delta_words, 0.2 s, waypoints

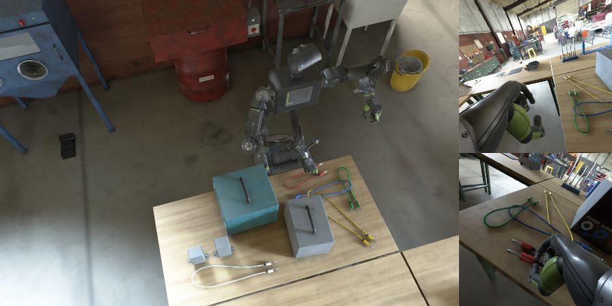R 404 2015 1045, 25 96 13, 39 2 -92, 0, tips 18 36 106, 19 53 108, 6 45 63, -10 42 56, -22 42 51. L 682 1705 1177, -15 91 -39, -54 26 80, 15, tips 17 -26 107, 17 -68 108, 6 -43 75, -10 -40 66, -21 -39 60. Base. Camera 2040, -5 86 51, 100 6 0

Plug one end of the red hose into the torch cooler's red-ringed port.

R left 10 up 30 near 10 tipaway 2 cw 9t501508497i502492496m500500500r500500500l500500500 L right 0 open 1t501500500i500500500m500500500r500499500l499500500 B500500500
